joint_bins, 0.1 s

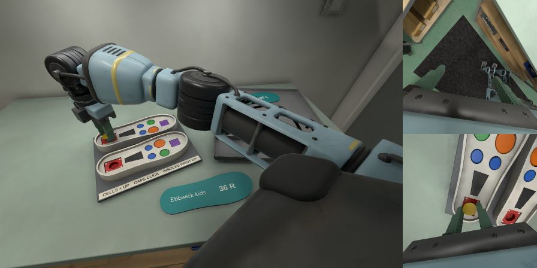R joints 116 4 -77 42 -102 97 111, 667 -91 58, 0 0 -100, -96 -27 0, 31. L joints 38 121 14 99 125 -106 15, 358 480 320, 0 0 -100, 0 -100 0, 110. Torso joints 376. Base. Head -41 44. Camera 187 -55 422, 54 -48 -69, -66 -75 0

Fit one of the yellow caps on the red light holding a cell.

127 128 128 128 128 127 128 60 128 128 128 128 128 128 128 255 128 128 128 128 128 128
